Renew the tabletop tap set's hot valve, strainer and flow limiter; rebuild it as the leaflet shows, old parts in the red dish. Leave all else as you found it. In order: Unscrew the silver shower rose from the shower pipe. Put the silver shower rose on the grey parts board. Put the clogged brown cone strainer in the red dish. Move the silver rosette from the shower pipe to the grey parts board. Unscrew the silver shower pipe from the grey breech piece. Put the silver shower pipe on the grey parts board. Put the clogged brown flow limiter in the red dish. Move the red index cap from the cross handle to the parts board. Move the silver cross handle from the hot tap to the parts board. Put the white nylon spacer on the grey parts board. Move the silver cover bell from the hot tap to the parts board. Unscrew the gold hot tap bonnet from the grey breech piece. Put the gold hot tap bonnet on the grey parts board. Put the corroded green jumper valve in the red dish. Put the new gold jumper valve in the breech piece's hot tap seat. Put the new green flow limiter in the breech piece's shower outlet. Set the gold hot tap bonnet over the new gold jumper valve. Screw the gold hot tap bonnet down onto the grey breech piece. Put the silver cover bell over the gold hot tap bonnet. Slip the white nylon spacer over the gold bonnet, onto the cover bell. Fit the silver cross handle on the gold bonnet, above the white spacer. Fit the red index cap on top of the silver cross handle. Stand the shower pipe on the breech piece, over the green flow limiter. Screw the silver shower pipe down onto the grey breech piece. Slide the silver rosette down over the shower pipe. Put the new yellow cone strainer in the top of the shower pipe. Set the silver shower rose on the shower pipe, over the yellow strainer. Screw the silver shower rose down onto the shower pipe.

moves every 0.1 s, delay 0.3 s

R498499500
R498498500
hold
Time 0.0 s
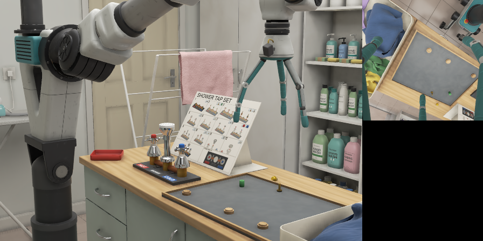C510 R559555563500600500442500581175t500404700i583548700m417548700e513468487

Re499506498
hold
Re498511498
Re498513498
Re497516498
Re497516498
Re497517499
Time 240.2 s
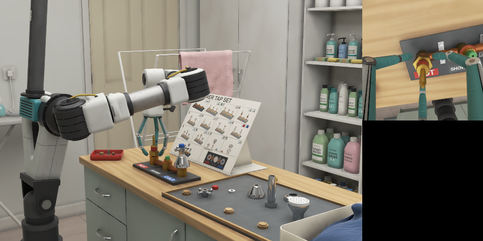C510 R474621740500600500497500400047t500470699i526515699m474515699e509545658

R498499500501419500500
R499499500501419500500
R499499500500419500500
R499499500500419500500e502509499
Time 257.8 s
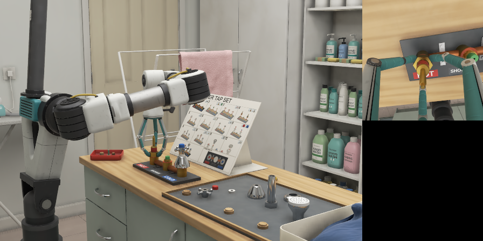C510 R474622740500600500490500400029t500480699i518511699m482511699e509546658

R498499500500581500500
R498499500500581500500
R498499500500579500500
R498499500500572500500
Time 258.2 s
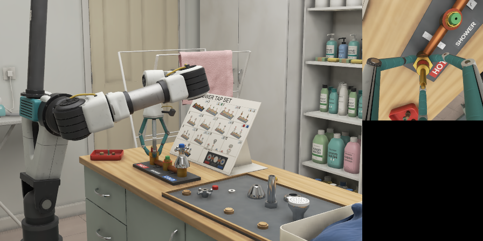C510 R474622740500600500418500442029t500480699i518511699m482511699e508542658

R498499500500563500500
R498499500500550500500e496489500
R498499500500538500500
R498499500500526500500t500523492i470487488m525481488
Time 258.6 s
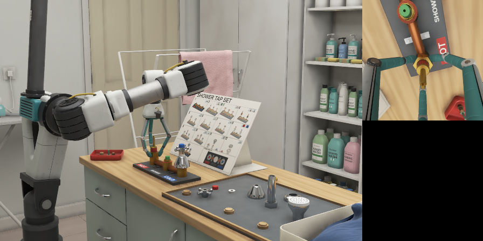C510 R474622740500600500405500531029t500480699i518511699m482511699e507539658

R497499499500518500500i467490488m522478489
R497499499500511500500i466492488m520476489
Ri465494488m519475489
hold
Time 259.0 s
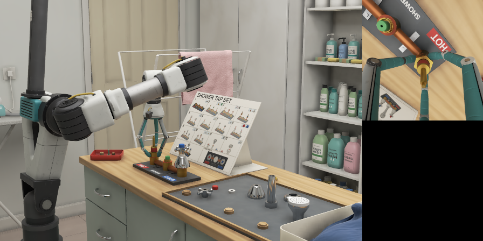C510 R475622740500600500425500566029t500480699i522506699m486515698e506536658

Ri464495487m518473489
hold
Rt501523492i463496487m518472488
Rt500518495i475492492m517484493
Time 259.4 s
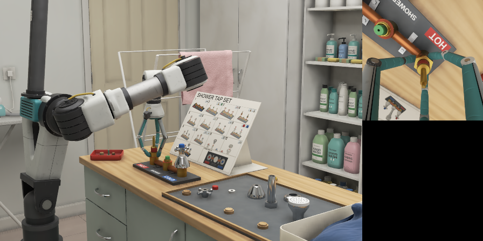C510 R475622740500600500430500571029t500480699i522507699m486515698e506535658

Rt500506498i490499498m505493498
Rt500499500i501500500m499500500
Rt500499500i501500500m499501500
R498499500t500499500i502501500m499501500
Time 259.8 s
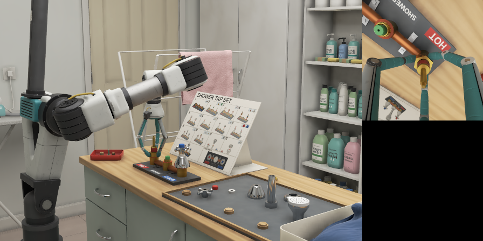C510 R475622740500600500430500571030t500480699i522507699m486515698e506535658

Rt500499500i502501500m499501500
Rt500495500i504504500m495502500
Rt500493500i503505500m493501500
Ri501505500m494499500
R499498500t500498500i500503500m496498500
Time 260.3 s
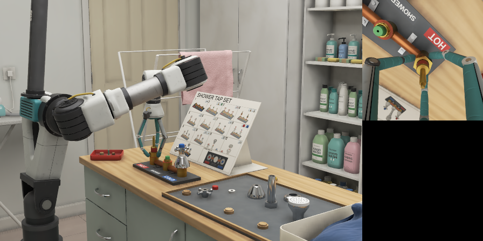C510 R474622740500600500430500572035t500476699i524508699m483516699e506535658

R499492500
R499482500i500501500
R499464500
R498447500
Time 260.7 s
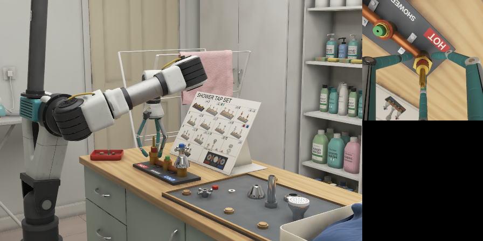C510 R474622740500600500430500572046t500470699i526514699m476516699e506535658

R498433500
R499428500t500497500i503502500m496502500
R502438496499498500500t500491500i508505500m491504500
R508452489499495500500t500489500i509506500m490505500
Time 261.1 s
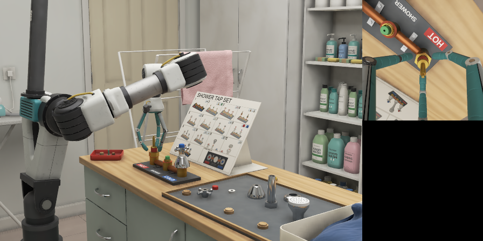C510 R474614740500600500430500572047t500470699i526514699m475515699e505531657

R518471478499489500500
R530485466500484500500
R540494454500478500500
R548498446500474500500
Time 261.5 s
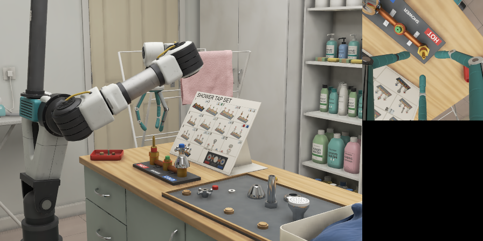C510 R475594739500600500429500570063t500461699i533519699m467519699e502524654

R552499441500472500500e515517435
R554499440499471500500
R554499439499471500500
R553500439499470499500
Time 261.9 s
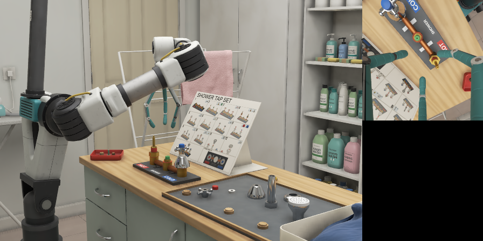C510 R486590727500600501416500554070t500458699i535521699m464520699e506526640

R554505439499470499500
R553510439499470499500
R554517439499471499500
R554522439500471500500e494528445
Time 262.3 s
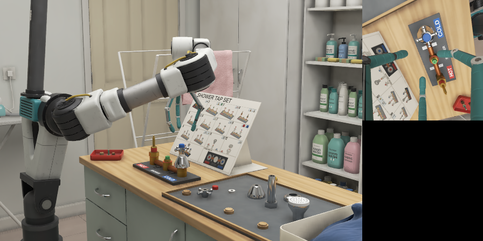C510 R504590708499600501403499526070t500458699i535521699m464520699e509532620

R554526439500471500500e491525448
R554527439500470499500
R554528439500470499500
R554528439499470499500
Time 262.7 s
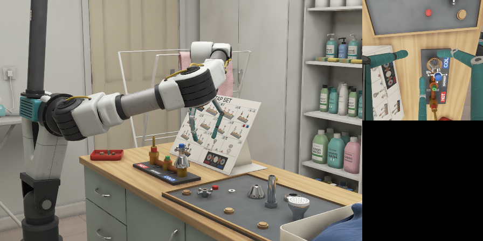C510 R521595688500600500400500494070t500458699i535521699m464520699e509540602

R554527439499471499500
R553527439499471499500
R549527443500473499500
R544527449500475499500
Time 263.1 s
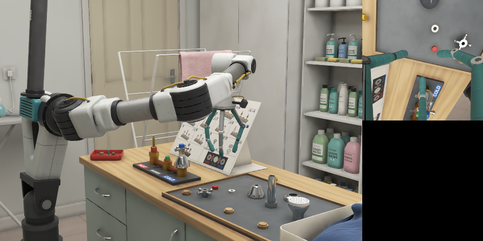C510 R538604669499600501407499463070t500458699i535521699m464520699e505548588

R534524461500481499500
R524520472500486499500
R512512485
R505506493
